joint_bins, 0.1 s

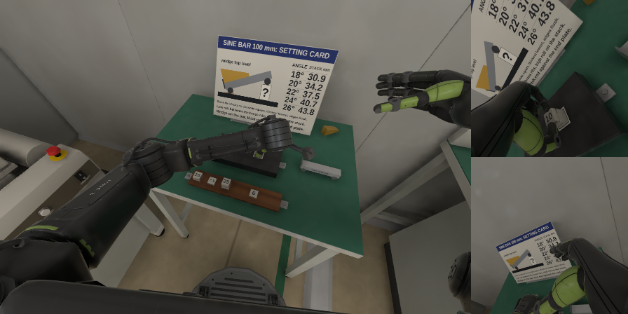R joints 28 43 19 131 68 -86 83, 445 -250 1130, 37 84 -39, 91 -42 -4, 96, tips 15 -12 123, 21 106 124, 4 106 125, -13 107 122, -28 104 102. L joints 64 5 -75 89 21 -97 54, 523 -33 853, 10 31 -95, -98 21 -3, 10, tips 18 -29 107, 18 -63 108, 6 -45 62, -10 -43 56, -22 -42 51. Torso joints 369. Base. Camera 98 5 1332, 63 6 -78, 9 -100 0

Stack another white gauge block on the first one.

128 128 128 128 128 128 128 255 128 128 128 128 128 128 128 128 128 128 128 128 128 128 128 128 128 128 128 128 128 128 33 128 130 129 128 126 128 128 128 128 128 128 128 128 128 128 128 128 128 128
